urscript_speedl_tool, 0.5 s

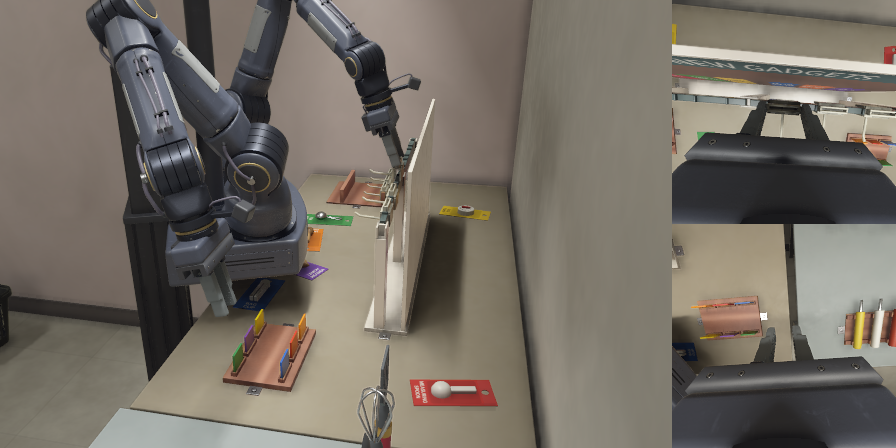R -176 494 829, 25 97 -6, -21 0 -98, 24. L 136 415 1335, 34 94 -7, -21 1 -98, 49. Base. Camera 717, 0 40 92, 100 0 0

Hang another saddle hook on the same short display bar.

speedl(in_tool([0.000, 0.000, 0.000, 0.00, 0.00, 0.00]), a=5) # right
rq_move(200) # right
speedl(in_tool([-0.009, -0.002, 0.016, 0.00, 0.00, 0.00]), a=5) # left
rq_move(185) # left
set_base([0.000, 0.000, 0.000])
